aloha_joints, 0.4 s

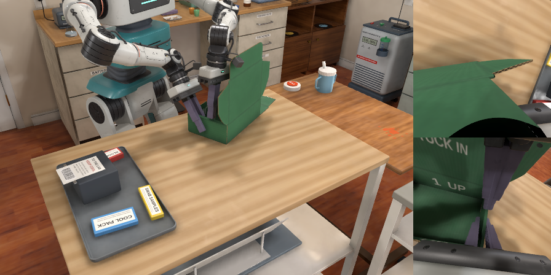R joints 82 30 -116 119 32 -78 99, 470 -125 37, 59 -6 -81, 8 -99 14, 15. L joints 75 -7 -78 58 75 -84 65, 502 -120 96, 1 -18 -98, 5 -98 18, 0. Torso joints 370. Base. Camera 1142 -991 695, -51 67 -54, 80 60 -1
[1.311, -0.123, -1.360, 1.007, 1.301, -1.471, 1.137, 0.00, 1.432, 0.529, -2.029, 2.077, 0.554, -1.367, 1.720, 0.12, 0.370, 0.000, 0.000, 0.000]

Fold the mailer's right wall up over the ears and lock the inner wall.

[1.284, -0.132, -1.404, 0.966, 1.300, -1.414, 1.115, 0.00, 1.425, 0.516, -2.035, 2.052, 0.561, -1.369, 1.710, 0.09, 0.369, 0.000, 0.000, 0.000]
